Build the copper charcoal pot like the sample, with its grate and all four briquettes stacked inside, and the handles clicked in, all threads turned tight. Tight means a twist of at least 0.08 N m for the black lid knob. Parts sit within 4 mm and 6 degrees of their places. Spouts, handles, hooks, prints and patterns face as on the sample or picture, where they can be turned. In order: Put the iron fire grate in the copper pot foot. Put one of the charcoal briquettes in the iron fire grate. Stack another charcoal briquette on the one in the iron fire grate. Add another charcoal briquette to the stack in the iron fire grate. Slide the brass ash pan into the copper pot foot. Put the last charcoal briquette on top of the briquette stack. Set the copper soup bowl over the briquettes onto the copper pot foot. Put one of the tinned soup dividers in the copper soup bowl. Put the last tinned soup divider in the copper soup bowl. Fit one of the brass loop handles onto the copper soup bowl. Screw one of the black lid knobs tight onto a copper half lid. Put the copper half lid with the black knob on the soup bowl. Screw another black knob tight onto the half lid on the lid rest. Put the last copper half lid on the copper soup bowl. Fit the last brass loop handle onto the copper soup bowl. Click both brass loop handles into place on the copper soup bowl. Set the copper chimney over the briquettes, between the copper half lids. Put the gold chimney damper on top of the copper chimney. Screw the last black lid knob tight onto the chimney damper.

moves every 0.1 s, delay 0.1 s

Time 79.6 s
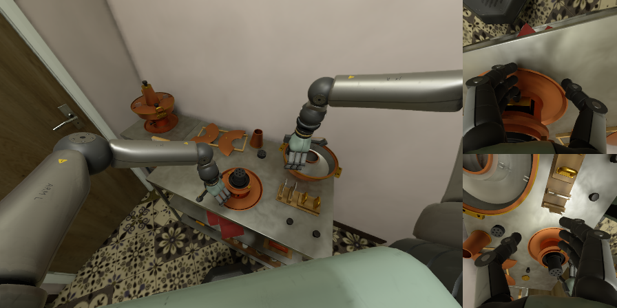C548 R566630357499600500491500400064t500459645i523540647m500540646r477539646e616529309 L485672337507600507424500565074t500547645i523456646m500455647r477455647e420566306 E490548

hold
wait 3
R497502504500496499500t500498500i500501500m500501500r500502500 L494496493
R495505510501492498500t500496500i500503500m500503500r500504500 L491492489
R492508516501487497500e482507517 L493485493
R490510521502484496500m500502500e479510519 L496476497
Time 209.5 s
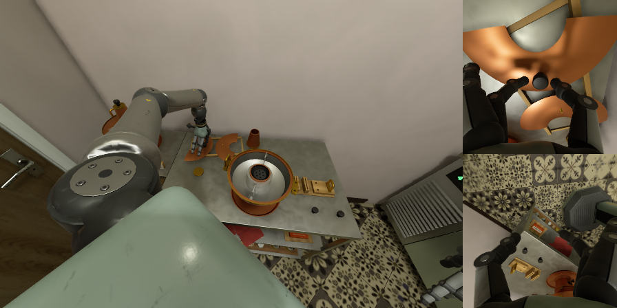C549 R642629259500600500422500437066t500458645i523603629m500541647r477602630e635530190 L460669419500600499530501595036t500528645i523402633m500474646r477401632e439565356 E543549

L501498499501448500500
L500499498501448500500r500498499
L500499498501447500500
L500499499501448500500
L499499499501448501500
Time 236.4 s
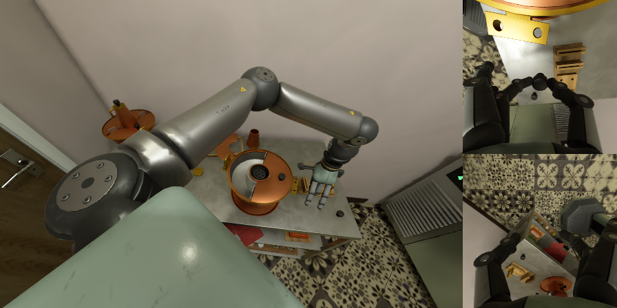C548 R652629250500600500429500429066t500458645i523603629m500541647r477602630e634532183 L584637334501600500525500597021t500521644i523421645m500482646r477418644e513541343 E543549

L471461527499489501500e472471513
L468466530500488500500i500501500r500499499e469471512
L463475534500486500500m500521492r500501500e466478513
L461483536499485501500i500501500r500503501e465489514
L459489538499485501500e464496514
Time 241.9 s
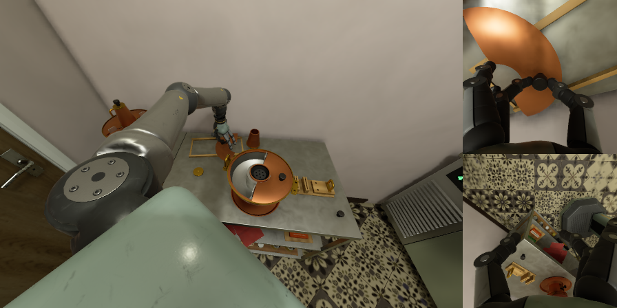C549 R652629250500600500429500429066t500458645i523603629m500541647r477602630e634532182 L487667424502600499413502549021t500521644i523423645m500482646r477422645e463563359 E543549

L499504498
L499503498
L499498498
hold
L500499499
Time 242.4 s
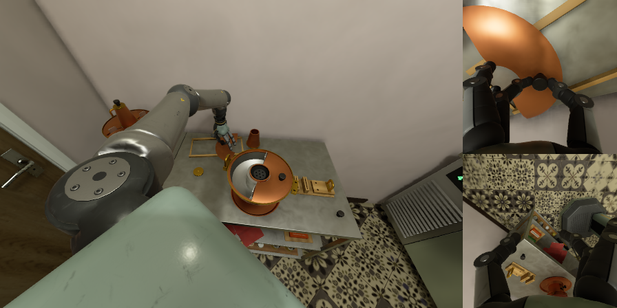C549 R652629250500600500429500429066t500458645i523603629m500541647r477602630e634532183 L487669424502600499413502549021t500521644i523423645m500482646r477422645e463564359 E543549

hold
hold
hold
L500501499
L500502498500502500500
L500502498501514500500
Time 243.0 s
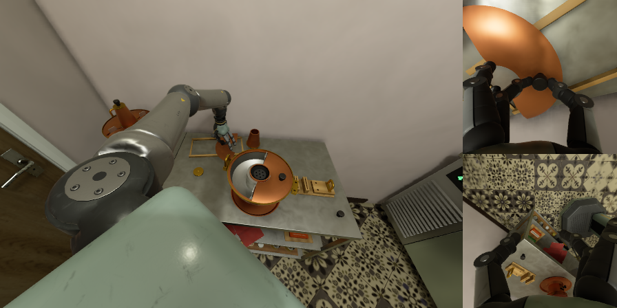C548 R652629250500600500429500429066t500458645i523603629m500541647r477602630e635532183 L487669424502600499413502550021t500521644i523423645m500482646r477422645e463564359 E543549

L499502499501528500500
L499502499500541500500e507504499
L499502499500550500500e507508498
L500502499501554499500e504507500
L500502499501555499500
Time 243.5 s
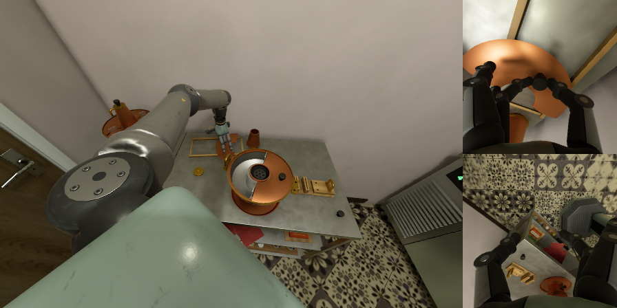C548 R652629250500600500429500429066t500458645i523603629m500541647r477602630e634532183 L487669424502600499462502592021t500520644i523423645m500482646r477422645e464564360 E543549

L500502499501556500500e506503499
L500502499501556500500e506506499
L500502499501555500500
L500501499501555500500e505503500
L500501499501556499500e504506499
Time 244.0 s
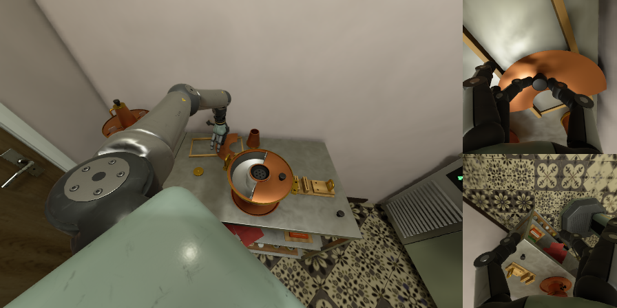C548 R652629250500600500429500429066t500458645i523603629m500541647r477602630e634532183 L487669424502600499567500574021t500520644i523423645m500482646r477422645e464564360 E543549

L500502498501555499500
L500502498501556500500e505503500
L500501498501556500500
L501501498501555499500e504501501
L501501498500554499500
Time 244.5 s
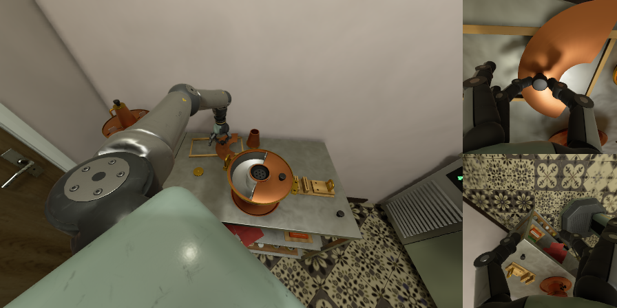C549 R652629250500600500429500429066t500458645i523603629m500541647r477602630e634532183 L487669424502600499598498482021t500520644i523423645m500482646r477422645e464563359 E543549

L500501498500547499500
L500501497501537500500
L500501497500520500500
hold
hold
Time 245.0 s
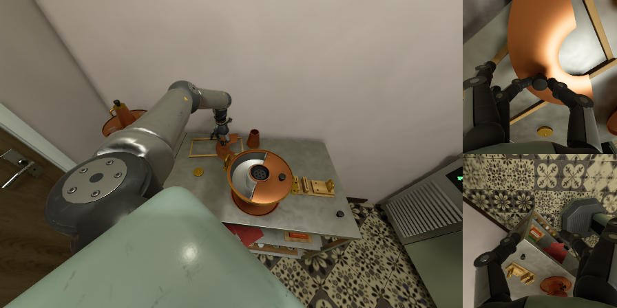C549 R652630250500600500429500429066t500458645i523603629m500541647r477602630e635532183 L487669424501600499576498435021t500520644i523423645m500482646r477422645e465561360 E543549

L500500498t500489497m500516494
L500498498500498499500t500496499m500506498
L499498497500487499500t500501500m500499500
L499499498500473500500
L499499498499458500500
L499499498499449500500t500501500m500499500
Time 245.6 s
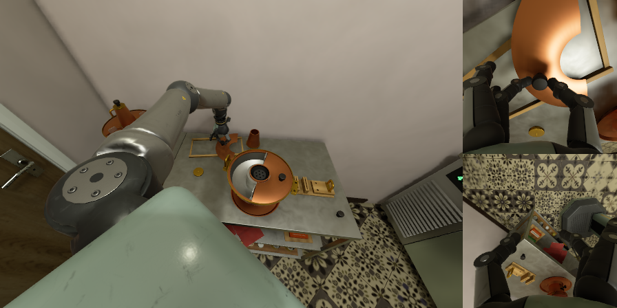C549 R652630250500600500429500429066t500458645i523603629m500541647r477602630e635532182 L488669424502600499587498451024t500522645i523423645m500480646r477422645e464562359 E543549

L498499498499446501500t500503500m500498500
L499499498499445501500t500506500i500492496m500494500r500492496
L499499497499445500500t500506500i500484491r500486492
L499499498500445500500t500504500i500483491m500496500r500481488
L499499498500445501500i500484489r500484489
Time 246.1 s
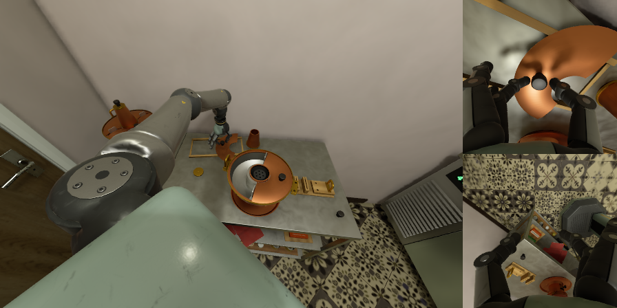C549 R652630250500600500429500429066t500458645i523603629m500541647r477602630e634532182 L487669424502600499583499555035t500527645i523413640m500474647r477413641e464568359 E543549

L499499498499445501500i500489492r500489491
L500499498499445500500i500493494r500493495
L500499497500445500500i500496496
L499499497500445501500e506506499
L498498497499445500500i500496496r500499499
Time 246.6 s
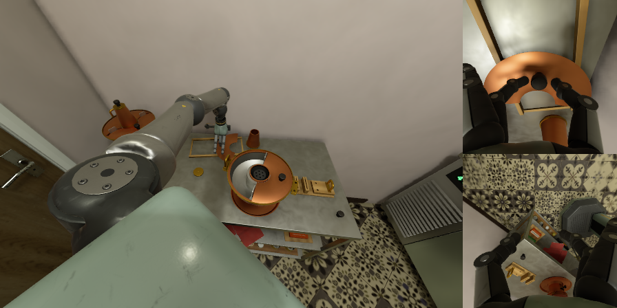C549 R652630250500600500429500429066t500458645i523603629m500541647r477602630e634532182 L487669424502600499495501600037t500528645i523401632m500474647r477398630e466572358 E543549

L500498497499445500500i500496496e509503499
L499499498499444500500i500496496e506500499
L500499498500445500500i500496496
L500498498500445500500i500496496e505502500
L499499497499446500500i500496496e508501499
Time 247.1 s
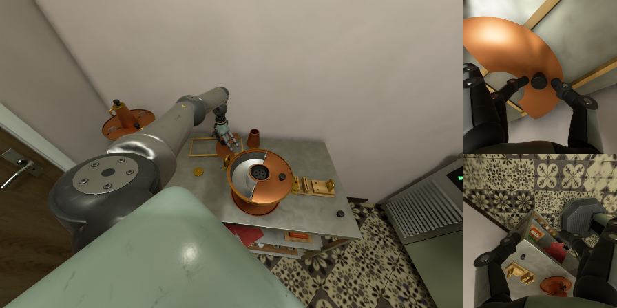C549 R652629250500600500429500429066t500458645i523603629m500541647r477602630e634532182 L488669424502600499412502547037t500528645i523401633m500474647r477397629e467572358 E543549

L499498497499447500500e508501499
L499498498500454501500e505501499
L499499497500465500500
L499499497500480500500i500496496
hold
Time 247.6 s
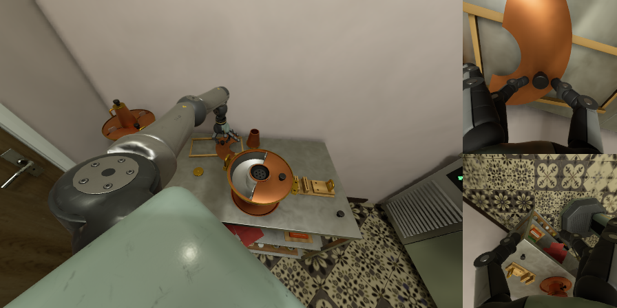C549 R652629250500600500429500429066t500458645i523603629m500541647r477602630e634532182 L488668424502600499405502468037t500528645i523402633m500474647r477397629e468572358 E543549

hold
hold
Li500496496
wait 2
L500498496i500493494
hold
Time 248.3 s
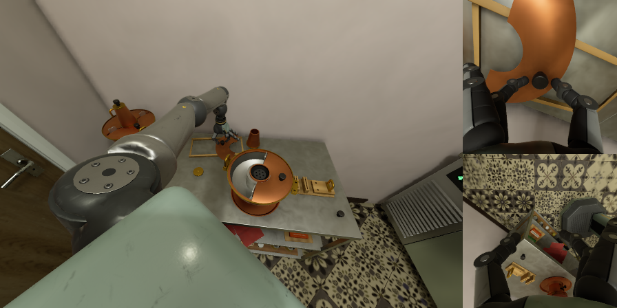C549 R652629250500600500429500429066t500458645i523603629m500541647r477602630e634532182 L488669424502600499406501466037t500528645i523402633m500474647r477397629e468572358 E543549

Li500496496
hold
hold
Lt500497500m500503500
Lt500494500m500507500
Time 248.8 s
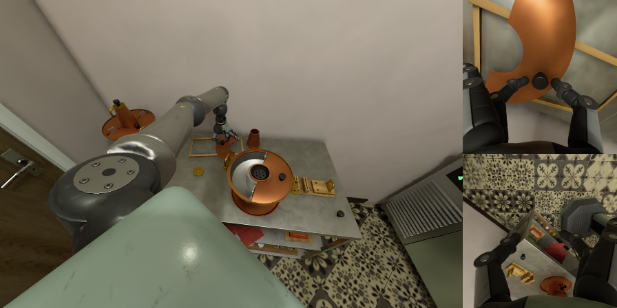C549 R652629250500600500429500429066t500458645i523603629m500541647r477602630e634532182 L488668424502600499406501466037t500528645i523401632m500474647r477397629e467572358 E543549

Lt500490500m500510500
Lt500489500m500512500
Lt500499500m500502499
L499499497t500495498i500497498m500509496r500503503
Lt500490496i500501500m500518492r500506505
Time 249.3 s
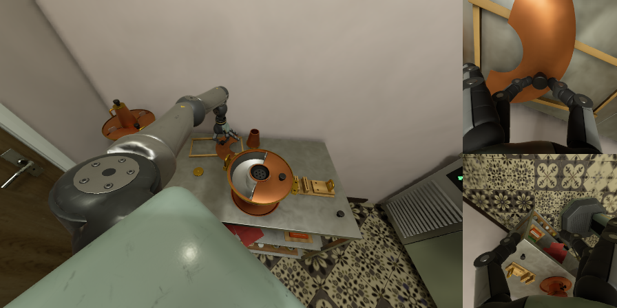C549 R652629250500600500429500429066t500458645i523603629m500541647r477602630e634532182 L488668424502600499406501466023t500522645i523402633m500481648r477397629e467572358 E543549

L499499497t500486494i500504503m500522490
Lt500487495i500506505m500521491r500506505
Lt500486495i500507505m500522491r500506505
L499499497i500507505r500507505
L499501497i500506504r500507505
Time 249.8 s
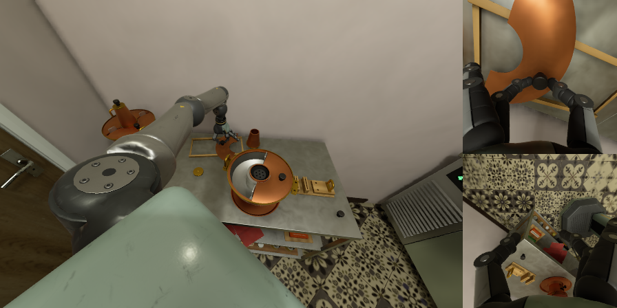C549 R652629250500600500429500429066t500458645i523603629m500541647r477602630e634532182 L488669424502600499406501466021t500521644i523408638m500482646r477405636e467572358 E543549

L499501497500507500500i500507504r500506504
L499501497500521500500r500507504
L500501497500535500500
L500501497500547499500i500505502
L499501497501554499500i500505502r500504502
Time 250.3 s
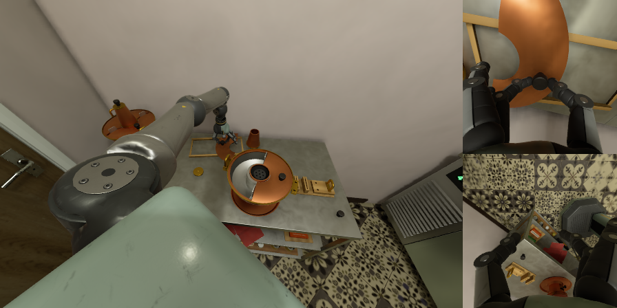C549 R652629250500600500429500429066t500458645i523603629m500541647r477602630e634532183 L488669424502600499400502502021t500521644i523416642m500482646r477415642e467571358 E543549

L499501496501555500500
L499501496501557500500i500504502r500504502
L499501497500557500500
L499501497500556499500e502491501
L499501497501556499500r500502501
